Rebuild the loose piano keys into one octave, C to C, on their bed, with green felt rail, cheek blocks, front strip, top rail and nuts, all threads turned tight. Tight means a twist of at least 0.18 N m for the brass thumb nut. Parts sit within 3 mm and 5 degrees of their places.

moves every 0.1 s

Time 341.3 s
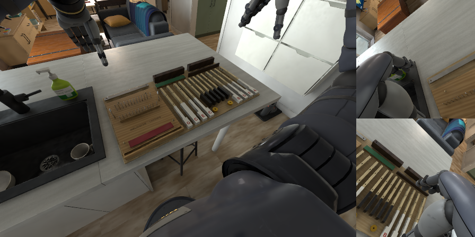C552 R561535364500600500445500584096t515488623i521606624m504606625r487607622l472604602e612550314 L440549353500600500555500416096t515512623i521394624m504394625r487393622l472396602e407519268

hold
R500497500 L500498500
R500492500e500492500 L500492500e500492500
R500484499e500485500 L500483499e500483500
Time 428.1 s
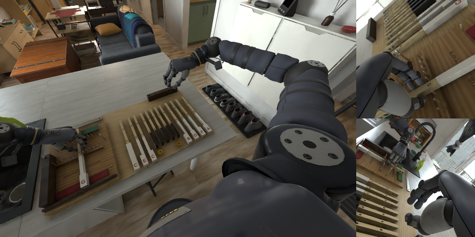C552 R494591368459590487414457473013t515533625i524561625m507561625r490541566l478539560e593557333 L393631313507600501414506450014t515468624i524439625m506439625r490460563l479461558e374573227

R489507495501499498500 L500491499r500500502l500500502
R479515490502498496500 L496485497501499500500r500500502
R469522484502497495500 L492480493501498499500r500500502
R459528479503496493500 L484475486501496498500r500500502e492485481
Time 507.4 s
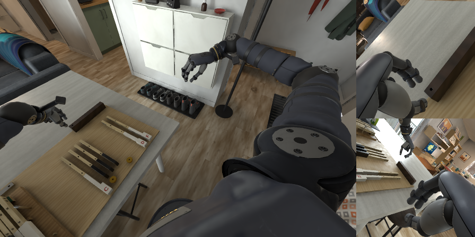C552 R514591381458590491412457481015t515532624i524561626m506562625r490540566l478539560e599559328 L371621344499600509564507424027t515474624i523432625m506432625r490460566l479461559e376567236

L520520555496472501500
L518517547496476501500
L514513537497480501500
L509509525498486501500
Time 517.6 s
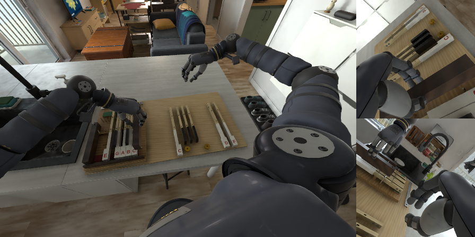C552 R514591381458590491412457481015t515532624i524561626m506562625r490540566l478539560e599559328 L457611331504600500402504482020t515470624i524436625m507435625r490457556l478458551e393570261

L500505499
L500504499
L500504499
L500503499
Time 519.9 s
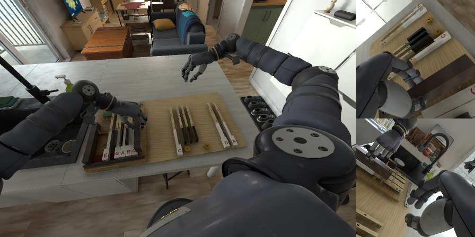C552 R514591381458590491412457481015t515532624i524561626m506562625r490540566l478539560e599559328 L456616331505600497402505483020t516470624i524436625m506436625r490457556l478458551e395573262

L500505500
L500505500
L500505500
L500505500t502479492
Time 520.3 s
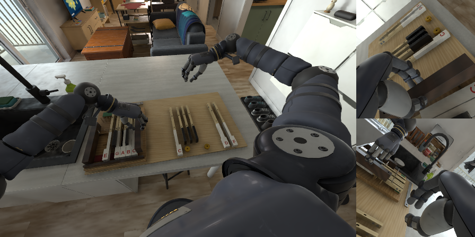C552 R514591381458590491412457481015t515532624i524561626m506562625r490540566l478539560e599559328 L456619331505600497402505483020t516470624i524436625m506436625r490457556l478458551e395574261

L500505499
L499505499
L499505499
L500505500
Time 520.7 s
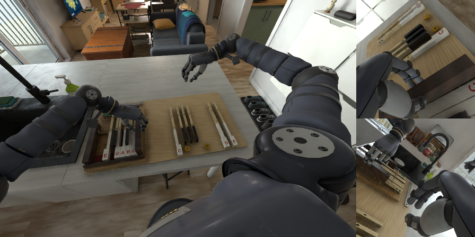C552 R514591381458590491412457481015t515532624i524561626m506562625r490540566l478539560e599559328 L456621331505600497402505483020t516470624i524435625m506435625r490457556l478458551e396575261

L500505500
L500505500
L500506499
L500506499
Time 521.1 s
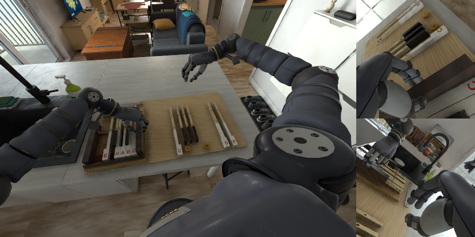C552 R514591381458590491412457481015t515532624i524561626m506562625r490540566l478539560e599559328 L456624331505600497402505483020t516470624i524435626m506435625r490457556l478458551e396577261

L500505499501500500500
L500504499502500501500
hold
hold
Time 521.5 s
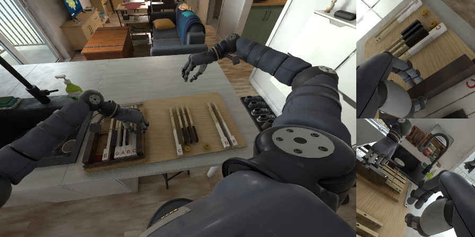C552 R514591381458590491412457481015t515532624i524561626m506562625r490540566l478539560e599559328 L456625331504600499401504483020t516470624i524435626m506435625r490457556l478458551e396578260

hold
L500500500500500499500e498498498
L500501500501500498500
L499501500501500498500
L500502499t502479493i498511496
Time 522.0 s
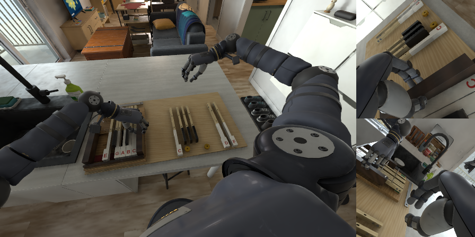C552 R514591381458590491412457481015t515532624i524561626m506562625r490540566l478539560e599559328 L456626331506600499402506483020t516470624i524435626m506435625r490457556l478458551e395578260

L500502500
hold
L500501500
L500501499500501500500
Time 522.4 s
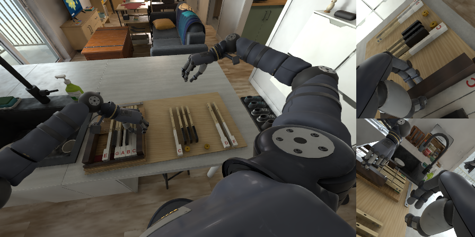C552 R514591381458590491412457481015t515532624i524561626m506562625r490540566l478539560e599559328 L456627331507600499402506483020t516470624i524435625m506435625r490457556l478458551e396578260

hold
L500500499500500500500
L501501499
L500502499
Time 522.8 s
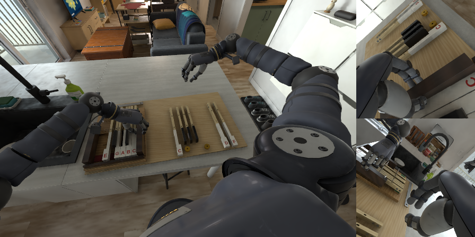C552 R514591381458590491412457481015t515532624i524561626m506562625r490540566l478539560e599559328 L456627331507600500402506484020t515470624i524436625m506435625r490457556l478458551e396579260

hold
L500501499
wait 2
L500498499502500501500
L500495498504500501500
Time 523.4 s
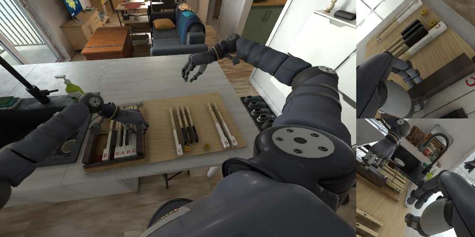C552 R514591381458590491412457481015t515532624i524561626m506562625r490540566l478539560e599559328 L456627331506600501401506484020t515470624i524436625m506435625r490457556l478458551e395579259

hold
L500498499t502480494m499510496
L500501500
L501501501
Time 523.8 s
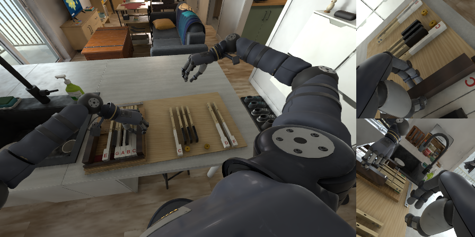C552 R514591381458590491412457481015t515532624i524561626m506562625r490540566l478539560e599559328 L456627331506600503401506484020t515470624i524436625m506436625r490457556l478458551e395579258

L500501501501500500500
hold
L499501498
L500501498
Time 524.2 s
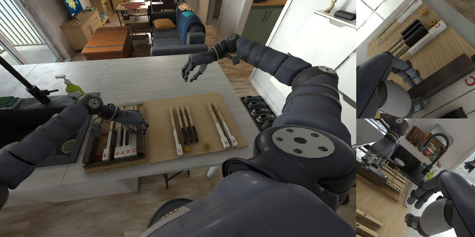C552 R514591381458590491412457481015t515532624i524561626m506562625r490540566l478539560e599559328 L456627331506600504401506484020t515470624i524436625m506436625r490457556l478458551e394579258

L500501499
L500501500
hold
L500500500
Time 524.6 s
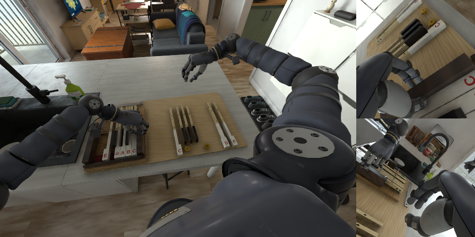C552 R514591381458590491412457481015t515532624i524561626m506562625r490540566l478539560e599559328 L456628331506600504401506484020t515470624i524436625m506436625r490457556l478458551e394579258

hold
hold
L501499500499500501500t501479493
hold
L501500501
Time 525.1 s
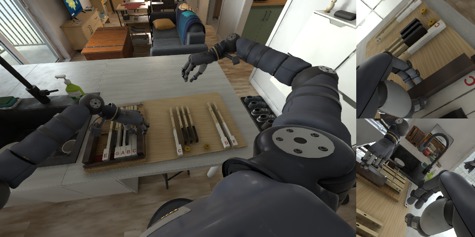C552 R514591381458590491412457481015t515532624i524561626m506562625r490540566l478539560e599559328 L457628331505600503401505484020t515470624i524436625m506436625r490457556l478458551e395579259

L500501500t501484495i499508498m500507497
Lt500495499i500503499m500502499
Lt500501500i500499500m500499500
Lt500502500i500498500m500498500
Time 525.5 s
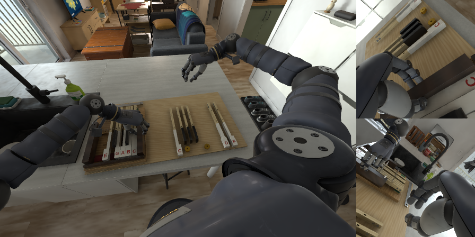C552 R514591381458590491412457481015t515532624i524561626m506562625r490540566l478539560e599559328 L457628331505600503401505484023t515472625i524434625m506434625r490457556l478458551e395579259

Lt500502500i500498500m500498500
hold
hold
Li500501500
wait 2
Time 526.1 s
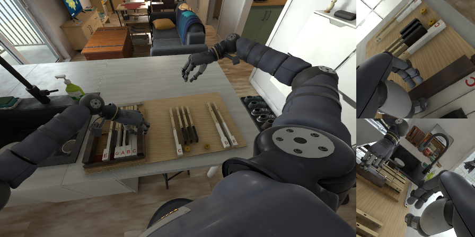C552 R514591381458590491412457481015t515532624i524561626m506562625r490540566l478539560e599559328 L457628331505600503401505484025t515473624i524434625m506433625r490457556l478458551e395579259

R497505498500500499500 L499496500
R494511496501500497500 L498490499
R488522492501501494500 L491484495500498499500t500501500r500500501l500500501
R483532489502501491500 L481480489501496498500i500499500r500503503l501502503
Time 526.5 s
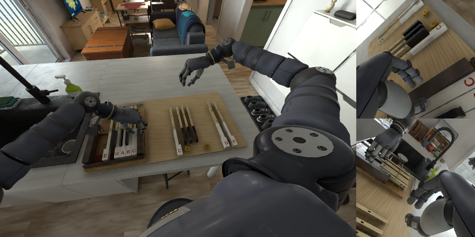C552 R510598378463593492409463482015t515532624i524561626m506562625r490540566l478539560e598560328 L454623330505600503402506482026t515474625i524434625m506433625r490457557l478459552e393578257

R476542485503501488500 L467478482502493497500r500503504l501502505e472491470
R472548483503501487500 L455479476502491496500r500500505l500501503e467492457
R471551482503501486500 L447481471503489494500i500499500m500499500r500500504l500500502e467495447
R472551483503501486500 L444483468503488494500l500500502e470496441
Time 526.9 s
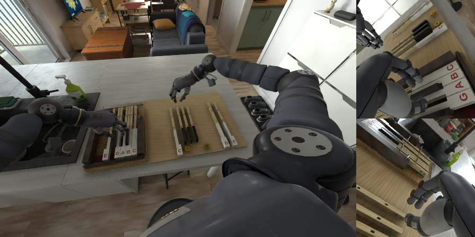C552 R500620372482598496403482482015t515532624i524561626m506562625r490540566l478539560e593564332 L435614319511599509406514469027t515474624i524433625m506432625r490459562l478460556e380575240

R476545485503502488500 L442483468503487494500r500500502e475494440
R481537487503501490500 L443483469503487494500r500500502l500500502
R487525491502501493500 L443483468503488494500r500500502
R492516494501501496500 L443484468502488494500r500500502l500500502
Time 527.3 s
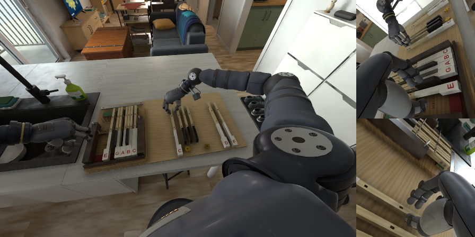C552 R493634367496600499402495483015t515532624i524561626m506562625r490540566l478539560e585569336 L410607306518597516415523452027t515474624i524432625m506432625r490459565l478460558e372572215

R497507497501500498500 L443484468502487494500l501500501
R499502499 L443484468503487494500e498487453
L443483468503488494500l501501501e500485457
L443483469503488494500r500501500e502486463
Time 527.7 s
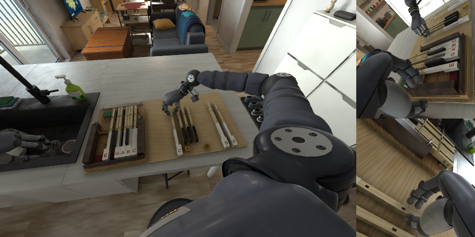C552 R492635367497600500402497483015t515532624i524561626m506562625r490540566l478539560e584569337 L386599293523594525428533439027t515474624i524432625m506432625r490459566l479461560e370567194

L443484469503488494500e504487467
L444484469503488495500
L449486472502489495500
L457488476502490496500
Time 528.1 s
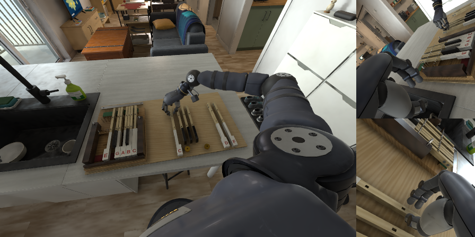C552 R492635367497600500402497483015t515532624i524561626m506562625r490540566l478539560e584569337 L363593281525591533443541429027t515474624i524432625m506432625r490460566l479461560e372563183

L470492484501493497500
L482495490501496498500
L492497496
hold
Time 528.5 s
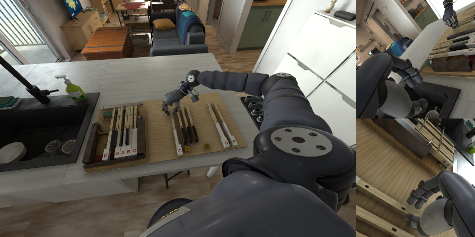C552 R492635367497600500402497483015t515532624i524561626m506562625r490540566l478539560e584569336 L356591277526590536447544427027t515474624i524432625m506432625r490460566l479461560e372562180

hold
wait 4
L501501500
hold
L500500500
